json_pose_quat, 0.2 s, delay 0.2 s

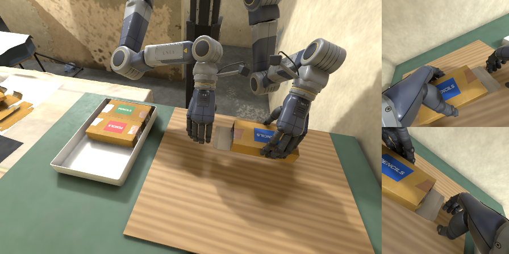R 477 110 105, -4 9 -100, 100 1 -4, 42, tips 15 18 124, 21 75 126, 4 75 125, -12 76 121, -28 78 109. L 495 273 143, -5 -29 -95, -100 1 5, 86, tips 15 5 125, 21 -96 126, 4 -97 126, -13 -97 122, -28 -99 105. Base. Camera 868 125 547, -67 -12 -74, -20 98 3
{"right": {"position": [0.477, 0.110, 0.105], "rotation": [0.044, -0.703, -0.709, -0.017], "gripper": 0.042, "thumb": [0.015, 0.018, 0.124], "index": [0.021, 0.075, 0.126], "middle": [0.004, 0.075, 0.125], "ring": [-0.012, 0.076, 0.121], "little": [-0.028, 0.078, 0.109]}, "left": {"position": [0.495, 0.273, 0.143], "rotation": [0.124, 0.699, -0.698, 0.087], "gripper": 0.086, "thumb": [0.015, 0.005, 0.125], "index": [0.021, -0.096, 0.126], "middle": [0.004, -0.097, 0.126], "ring": [-0.013, -0.097, 0.122], "little": [-0.028, -0.099, 0.105]}, "base": [0.000, 0.000, 0.000]}

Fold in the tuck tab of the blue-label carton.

{"right": {"position": [0.478, 0.114, 0.108], "rotation": [0.046, -0.705, -0.708, -0.017], "thumb": [0.015, 0.018, 0.125], "ring": [-0.013, 0.075, 0.121]}, "left": {"rotation": [0.125, 0.700, -0.698, 0.087], "gripper": 0.071, "thumb": [0.015, -0.011, 0.127], "index": [0.020, -0.084, 0.127], "middle": [0.004, -0.094, 0.126], "ring": [-0.012, -0.095, 0.122], "little": [-0.028, -0.094, 0.107]}}
